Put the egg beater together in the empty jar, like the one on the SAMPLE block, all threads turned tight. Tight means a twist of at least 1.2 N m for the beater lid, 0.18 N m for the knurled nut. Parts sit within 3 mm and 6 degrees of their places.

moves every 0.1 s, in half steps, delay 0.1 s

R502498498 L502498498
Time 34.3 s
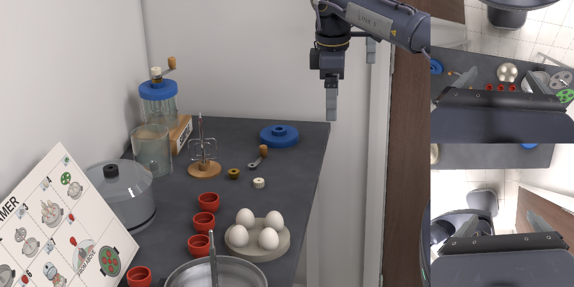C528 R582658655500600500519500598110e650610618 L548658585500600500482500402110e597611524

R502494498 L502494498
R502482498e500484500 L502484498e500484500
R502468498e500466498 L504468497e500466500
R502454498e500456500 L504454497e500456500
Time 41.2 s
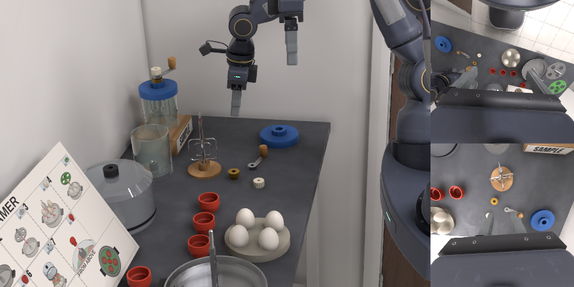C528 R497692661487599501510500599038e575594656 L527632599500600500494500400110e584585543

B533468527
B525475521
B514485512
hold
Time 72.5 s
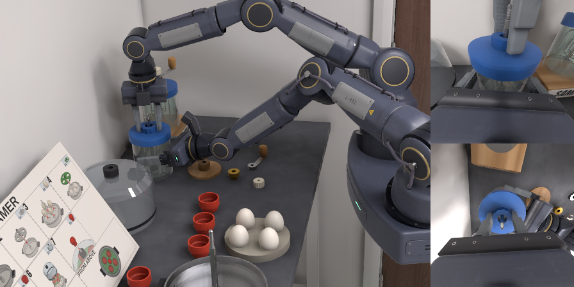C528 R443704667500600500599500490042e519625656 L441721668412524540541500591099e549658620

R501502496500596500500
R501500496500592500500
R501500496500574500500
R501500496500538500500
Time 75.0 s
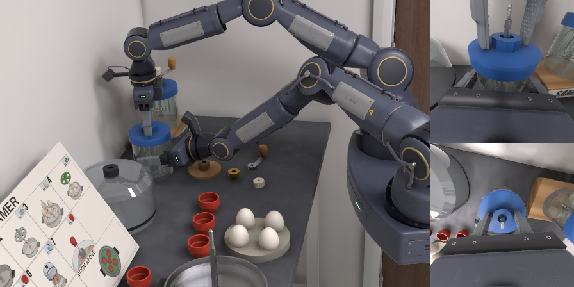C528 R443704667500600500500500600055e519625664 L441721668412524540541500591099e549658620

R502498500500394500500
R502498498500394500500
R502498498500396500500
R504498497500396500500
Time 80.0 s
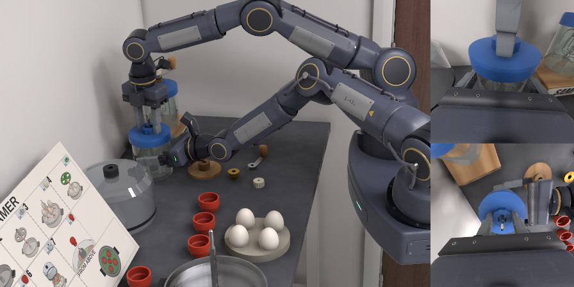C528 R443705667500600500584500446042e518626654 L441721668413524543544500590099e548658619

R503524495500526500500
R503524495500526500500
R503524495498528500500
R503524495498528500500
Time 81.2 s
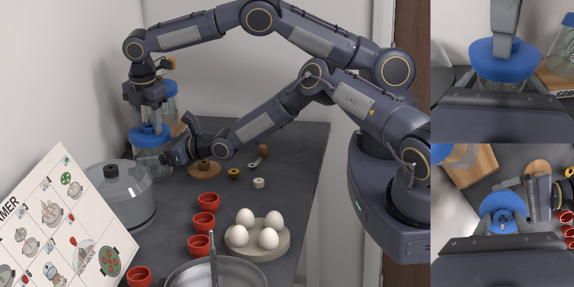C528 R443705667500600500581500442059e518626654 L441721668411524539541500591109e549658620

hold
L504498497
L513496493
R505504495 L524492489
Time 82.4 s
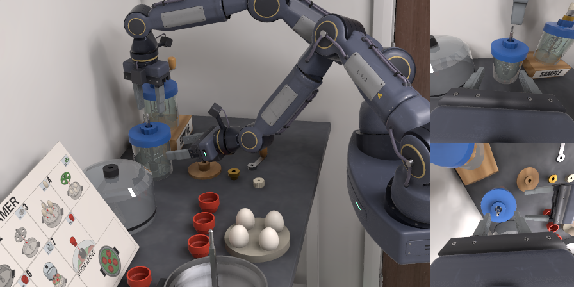C528 R447689666500600500587500451052e523618654 L461711652415530544546500589071e558632617

R538498488500470500500 L517482462495508493500e373430339
R538500488500470500500 L513472463497506494500e370456314
R544508485500468500500 L516464456497508494500e391482305
R556524483500460500500 L522452445495512493500e424488309
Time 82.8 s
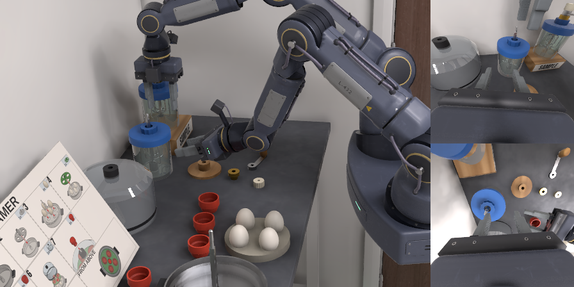C528 R455689664500600500596500471052e530610654 L465707644419537547550501586046e537618588

R566538481500454500500 L528446433494514491500e467476331
R571556478500450500500 L532446426494516489500e508460362
R575570479500446500500 L535448420491516487500e535450379
R577578477500444500500 L533450420491514487500e548450393
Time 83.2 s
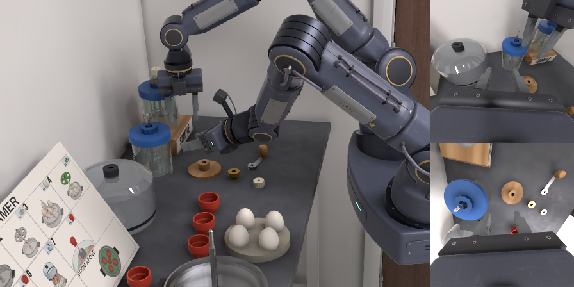C528 R469699660500600500600500506052e537603655 L472696630427544552559501581046e529612554

R575576479500444500500 L531456431491512487500e549462409
R575578479500444498500 L523468449494510491500e538476432
R573576480500446500500 L514480469497506494500e524488459
R568572481500448500500 L505492485e511494482
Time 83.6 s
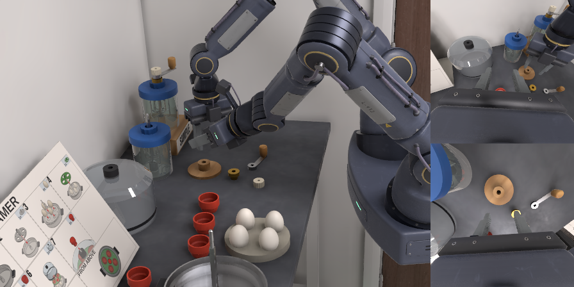C528 R484716655500600500589500546052e539601658 L478688617435552555565500576046e539603534

R562566482500454500500
R544546487500468500500
R529530492500480500500 L502498500
R513512495
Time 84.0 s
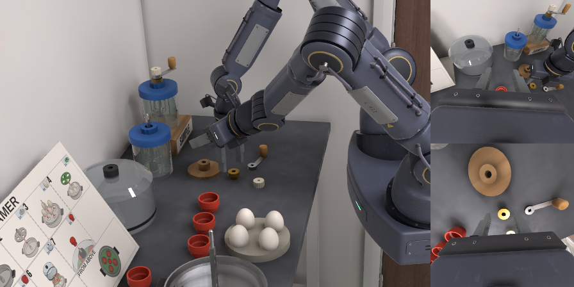C528 R495728652500600500572500570052e537603659 L478688616436553555565500576046e541603532

hold
R502498500
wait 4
R500500502 L500500502
hold
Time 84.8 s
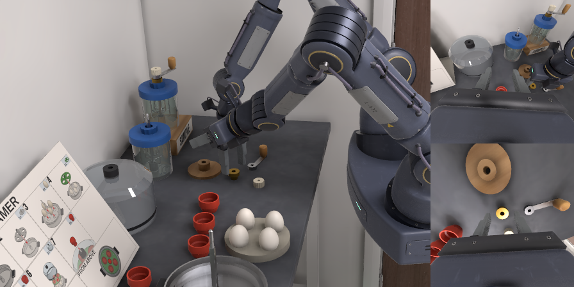C528 R496729652500600500570500571052e537603659 L478687616436553555565500576046e541602532

hold
hold
R502506498
R502514498
R502518500
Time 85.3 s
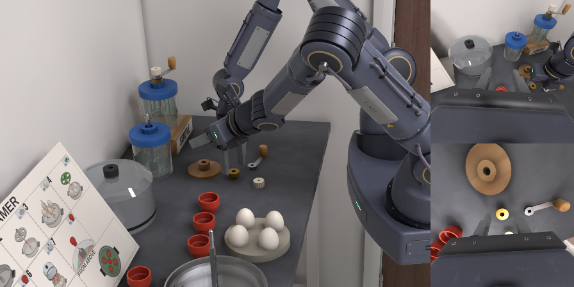C528 R496730652500600500570500571052e536604659 L478688616436553555565500576046e541603533

R504516499
R502508500
hold
hold
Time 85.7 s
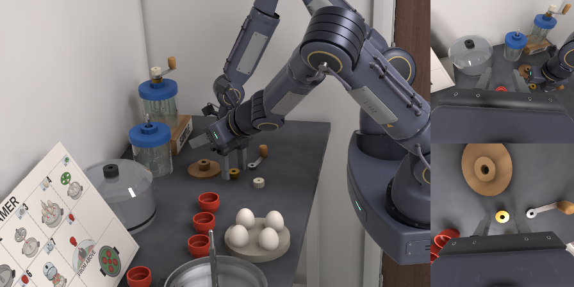C528 R496733652500600500570500571052e534606658 L478688616436553555565500576046e541603533

R502498500500498500460
R502498500500498500460
R502498500500500500460
R502498500500500500460
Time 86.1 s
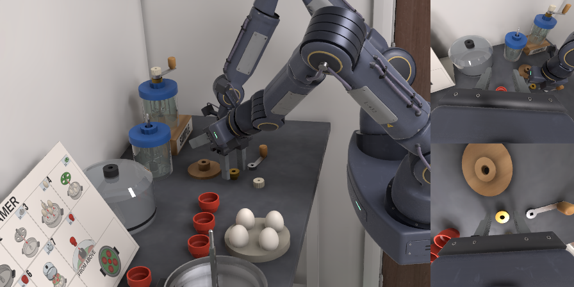C528 R496733652500600500570500572049e534606659 L478688616436553555565500576046e541603533

R502498500500500500466
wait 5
R502488500
R502472500
R496450501500498500500
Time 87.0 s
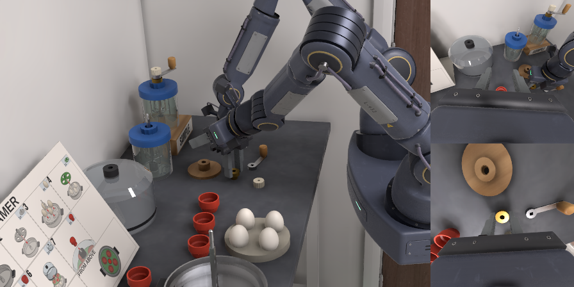C528 R496732652501600500570500571029e534605659 L478688616436553555565500576046e541603533

R484434503500494500500
R459426510500482500500
R436426519500474500500
R425428523500470500500
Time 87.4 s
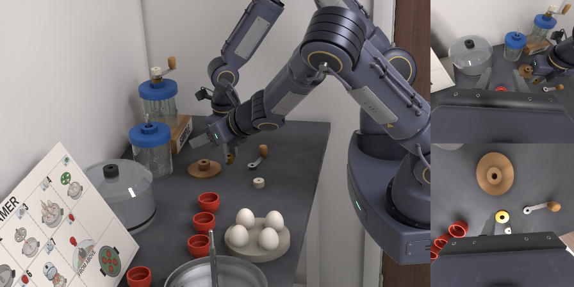C528 R492720653500600500565500576029e541600661 L478687616436553555565500576046e541603533

R423426523500468500500
R425426521500468502500
R427428520500468502500
R425428521500468500500
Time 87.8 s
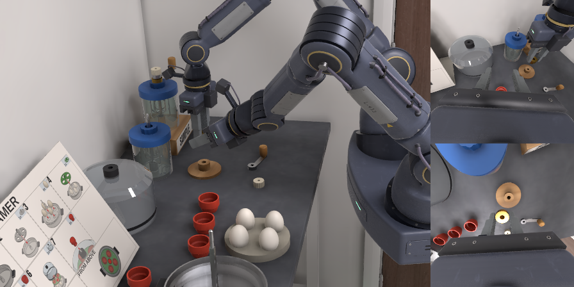C528 R475704658500600500546500589029e540602665 L478688616436553555565500576046e541603533

R423426521500468500500
R423428523500468502500
R421434524500468502500
R423460521500468500500 L504498499500502500500
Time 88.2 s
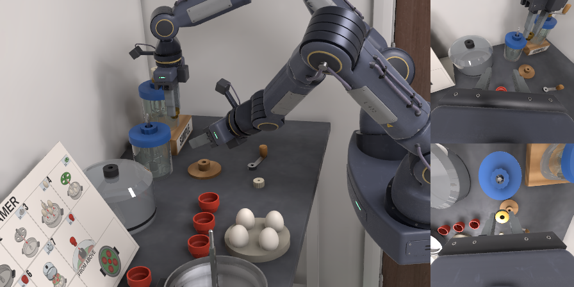C528 R461691662501600500527500596029e534607666 L478688616436553555565500576046e541603533

R426486519500468500500
R452510514500480502500 L502498498
R481520506
R498514502
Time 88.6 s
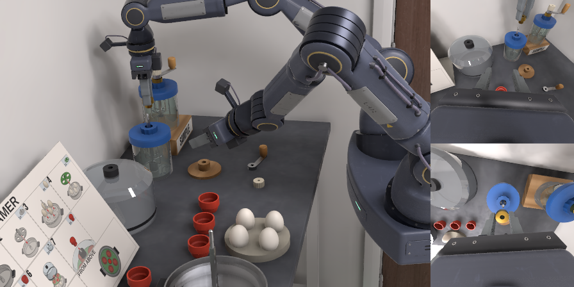C528 R445684666501600499504501600029e522621665 L478688616436553556566500575046e541603532

R502504500
hold
hold
hold
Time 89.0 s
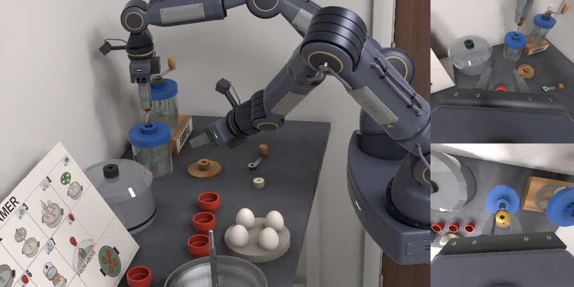C528 R443687667500600500503500600029e522622665 L478687616436553556566500575046e541603532

hold
hold
R504498497
hold
R504496497500498500500
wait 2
R502500500
R502504502502500500500
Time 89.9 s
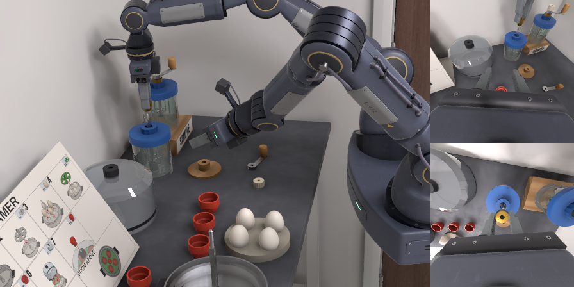C528 R444687666500600500503500600029e522621665 L478687616436553556566500575046e541603532

R502508502
R502510500
R502510500
R504508499
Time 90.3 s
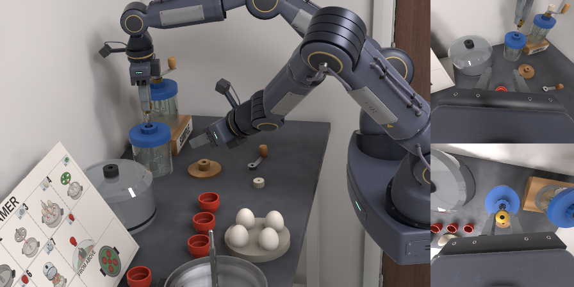C528 R443688667500600500503500600029e522622665 L478687616436553556566500575046e541603532

R504508499
R502508500
R502510500
R502510500
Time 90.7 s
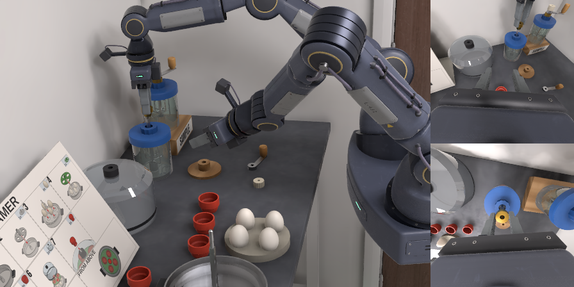C528 R443691667500600500503500600029e521622665 L478687616436553556566500575046e541603532

R504510499
R504510499
R502508500
R502508500
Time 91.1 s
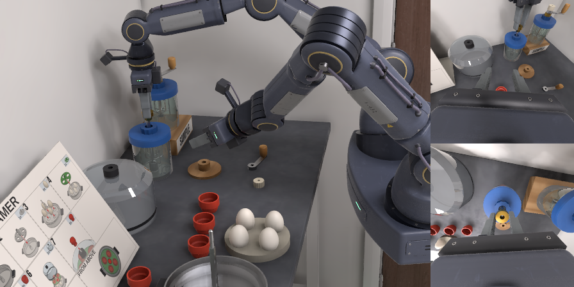C528 R443694667500600500503500600029e521623665 L478687616436553556566500575046e541603532

R502510500
R504510499
R504510499
R504508499
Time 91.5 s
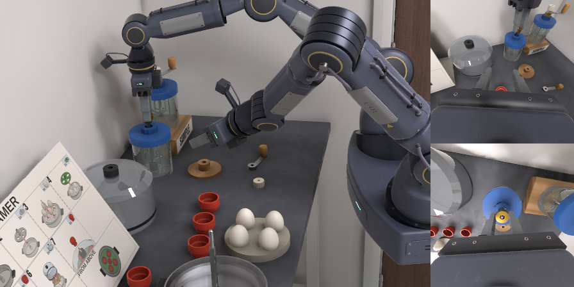C528 R443696667500600500503500600029e521624665 L478687616436553556566500575046e541603532

R502508500
R502510500
R502510500
R504508499
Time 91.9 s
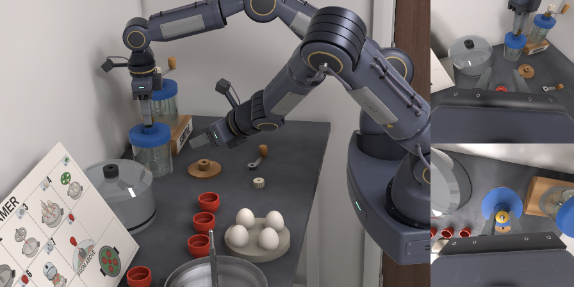C528 R443699667500600500503500600029e521624665 L478687616436553556566500575046e541603532

R504508499
R504510499
R504510499 L502498500
R504508499
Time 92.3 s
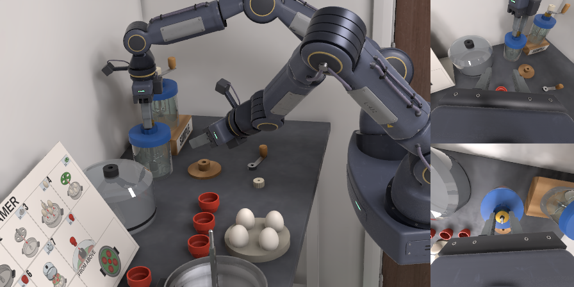C528 R443701667500600500503500600029e520625665 L478687616436553556566500575046e541603532

R504508499
hold
R502498500
hold
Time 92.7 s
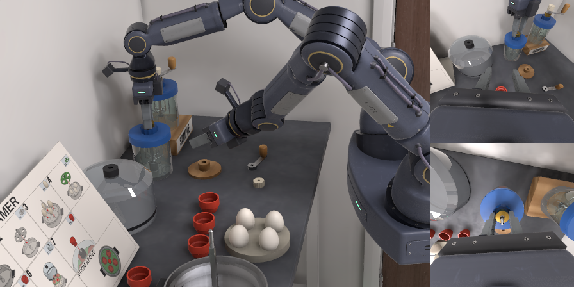C528 R443701667500600500503500600029e520625665 L478687616436553556566500575046e541603532

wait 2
R504498499
hold
R504498499500500500518
hold
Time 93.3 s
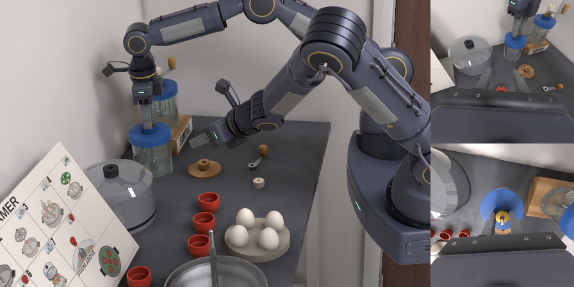C528 R443701667500600500503500600029e520625665 L478687616436553556566500575046e541603532

hold
hold
hold
hold
R502492500
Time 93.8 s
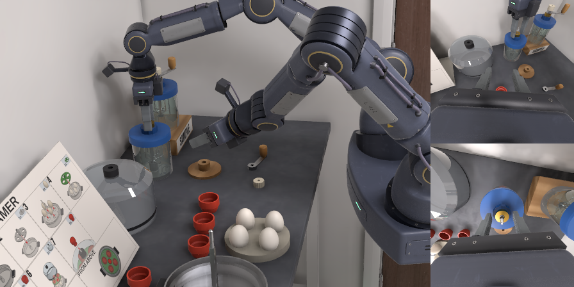C528 R444701667500600500503500600047e520625666 L478687616436553556566500575046e541603532

R502482498
R502466498
R504450497
R518446499500494500497
